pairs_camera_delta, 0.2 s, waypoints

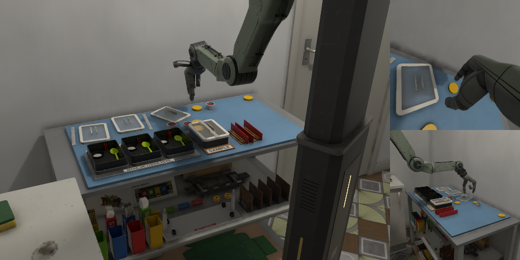R -20 -167 1814, -1 90 43, -14 -43 89, 37, tips 19 18 149, 19 94 150, 8 53 90, -13 48 79. Base. Camera 1599, 1 -89 -45

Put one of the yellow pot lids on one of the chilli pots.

position x=+21 y=-13 z=+38 rotation rx=+0.7 ry=+1.9 rz=+0.7 thumb thumb_x=+0 thumb_y=+0 thumb_z=+0 index index_x=+0 index_y=+0 index_z=+0 middle middle_x=+0 middle_y=+0 middle_z=-1 ring ring_x=+0 ring_y=+0 ring_z=+0 | base forward=+0 left=+0 turn_left=+0.0
